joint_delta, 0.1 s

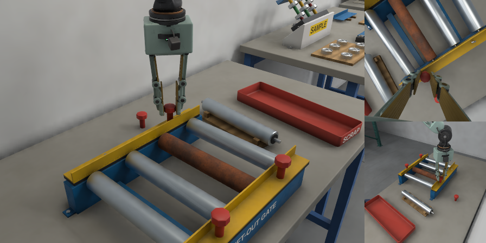R joints -26 50 82 0 49 -113, 846 399 152, 0 0 -100, 65 76 0, 33. Torso joints 151. Base. Camera 224 1004 611, 59 -62 -51, -73 -69 -1

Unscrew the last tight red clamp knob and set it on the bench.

R501498498500504289467 B500500500
